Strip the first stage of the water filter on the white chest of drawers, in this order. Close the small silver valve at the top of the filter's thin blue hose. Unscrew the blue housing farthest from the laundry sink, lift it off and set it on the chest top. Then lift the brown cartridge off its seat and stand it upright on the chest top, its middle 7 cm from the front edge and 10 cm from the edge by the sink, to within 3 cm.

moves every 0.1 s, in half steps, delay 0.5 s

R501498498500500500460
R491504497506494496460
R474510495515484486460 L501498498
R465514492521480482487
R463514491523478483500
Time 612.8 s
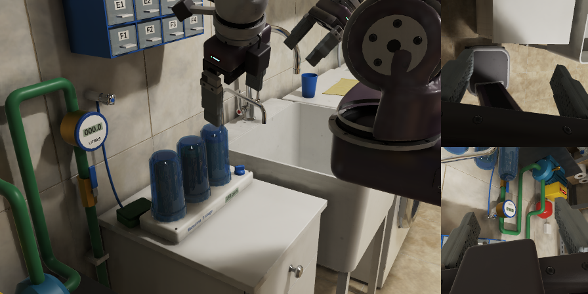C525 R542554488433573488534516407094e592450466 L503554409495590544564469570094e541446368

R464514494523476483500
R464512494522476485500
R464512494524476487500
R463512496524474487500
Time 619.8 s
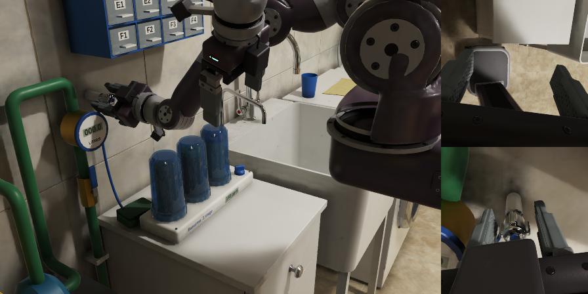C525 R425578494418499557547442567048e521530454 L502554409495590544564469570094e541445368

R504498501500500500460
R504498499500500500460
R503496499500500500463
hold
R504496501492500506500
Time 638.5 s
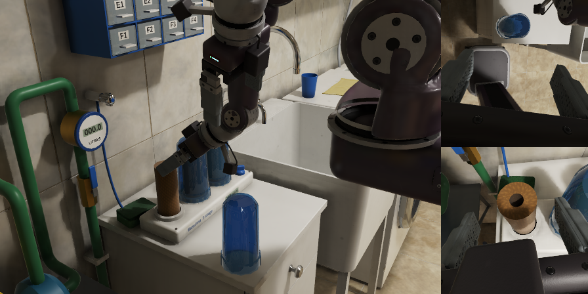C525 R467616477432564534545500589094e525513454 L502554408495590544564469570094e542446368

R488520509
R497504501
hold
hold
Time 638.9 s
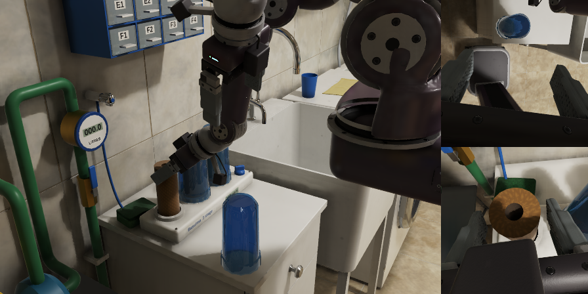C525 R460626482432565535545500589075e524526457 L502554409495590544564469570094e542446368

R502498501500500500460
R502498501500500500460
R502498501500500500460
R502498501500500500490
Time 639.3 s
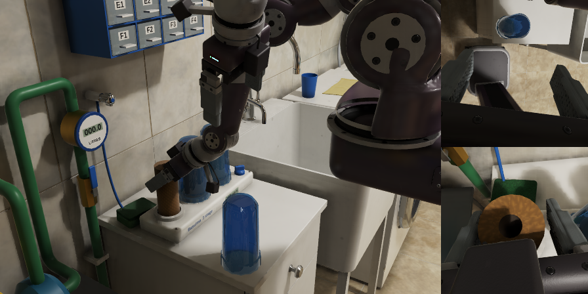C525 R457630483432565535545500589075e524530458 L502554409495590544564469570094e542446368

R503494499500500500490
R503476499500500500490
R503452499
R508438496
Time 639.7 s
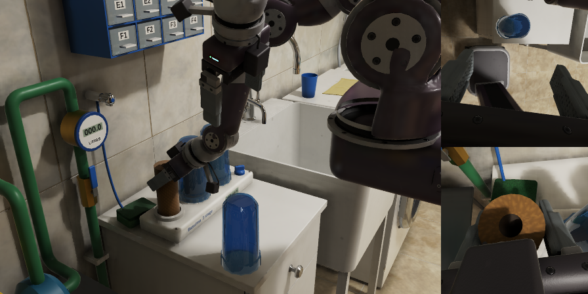C525 R457630483432565534545500589059e524530458 L502554409495590544564469570094e542446368

R513436494
R510460495
R503484499
hold
hold
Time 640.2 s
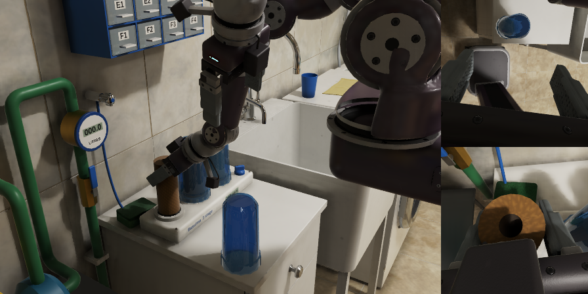C525 R458624483432565534545500589059e524521457 L502554409495590544564469570094e542446368

hold
hold
R536492489501498503500
R571488480
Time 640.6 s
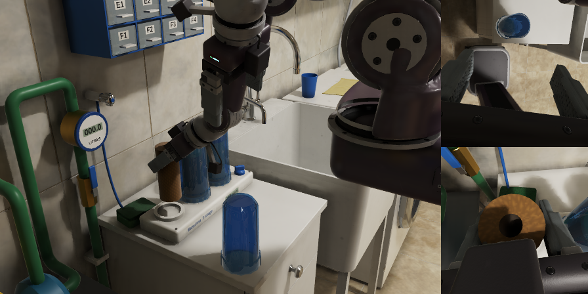C525 R459617482432565534545500589059e525516457 L502554408495590544564469570094e541446368

R593490477500498500500e505470498 Le497502501
R603496483
R608504494
R608512506
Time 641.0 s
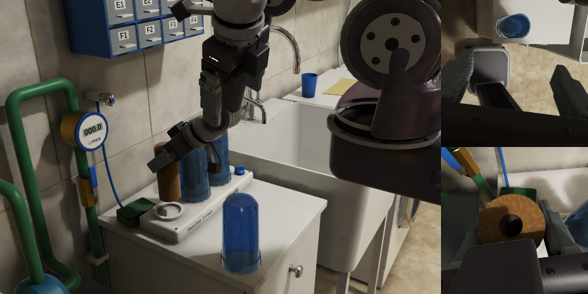C525 R460617482432564534545500589059e525515457 L502554409495590544564469570094e542446368

R606522518502504501500
R607528527502506501500
R605530533500508500500
R601530538500512500500
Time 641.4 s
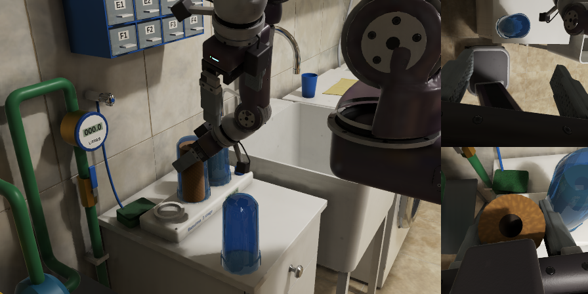C525 R480615478431564533543500590059e527510457 L502554408495590544564469570094e541446368

R599532543500516500500
R597534551502520501500
R595536555503524499500
R589536555501524498500
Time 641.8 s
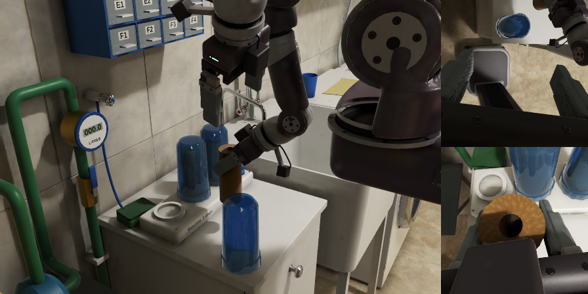C525 R503620482432564535546500589059e531517466 L502554409495590544564469570094e541446368

R576538548500522500500
R559542538500518500500
R533540520e525544526
R511532504
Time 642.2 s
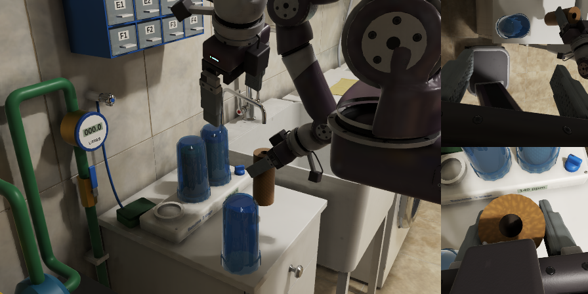C525 R524628492437564544557500582059e540529481 L502554409495590544564469570094e541446368

R503516499500502500500
hold
R501504498
hold
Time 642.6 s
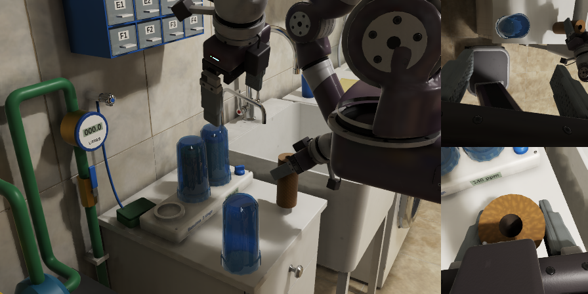C525 R539637502444564552568500573059e550539491 L503554409495590544564469570094e542446368

R501504498501500498531
hold
R500502500500500500500
hold
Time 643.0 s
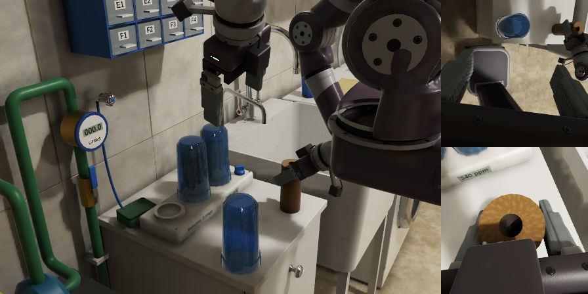C525 R539640502444564553569500572059e551541491 L502554409495590544564469570094e542446368

R503494497
R514476486499500497500
R525452477495500496500
R523432476489502490500
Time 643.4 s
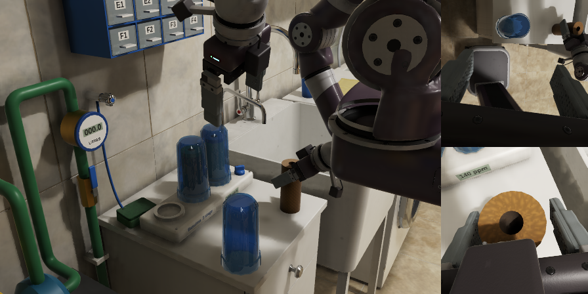C525 R539641502445564553569500572090e550542491 L502554409495590544564469570094e542446368

R516416484484504484500
R512412489481504481500
R509414493479506480500
R506430496484506484500
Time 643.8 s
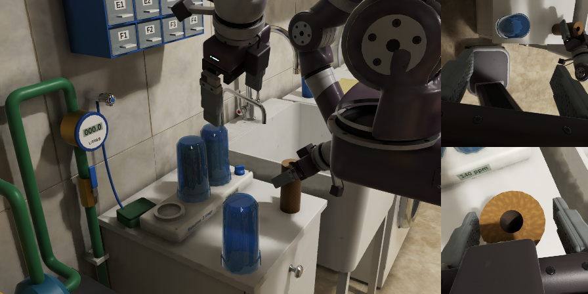C525 R541637500445565552569500572090e550537492 L502554409495590544564469570094e542446368

R506450496489504488500
R503472497494502494500
hold
hold
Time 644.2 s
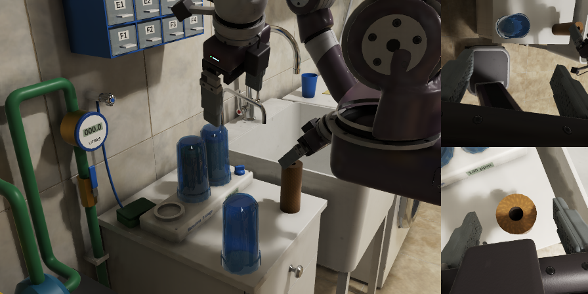C525 R545619497456578545571500570090e548509491 L502554409495590544564469570094e542446368

hold
hold
hold
hold
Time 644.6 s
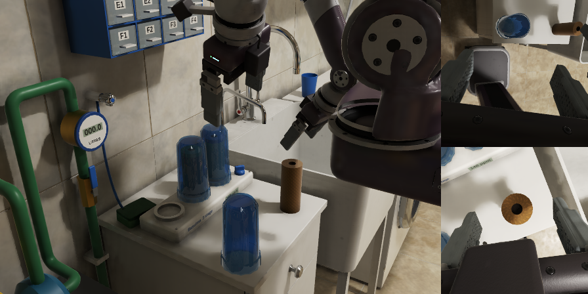C525 R546610496463584540573500568090e549498489 L502554409495590544564469570094e542446368

hold
hold
hold
hold
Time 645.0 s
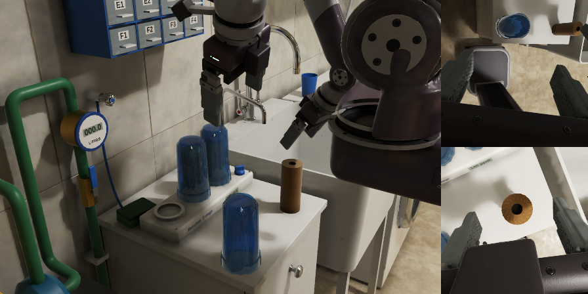C525 R546610496463584540573500568090e549498489 L502554409495590544564469570094e542446368

hold
hold
hold
hold
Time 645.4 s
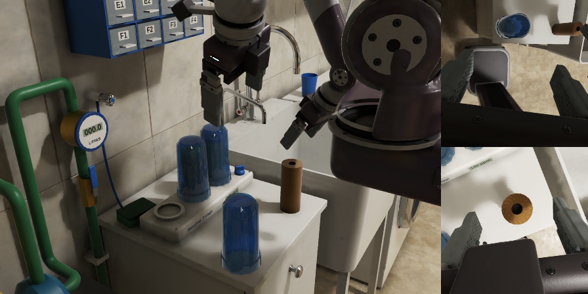C525 R546610496463584540573500568090e549498489 L502554409495590544564469570094e542446368

done
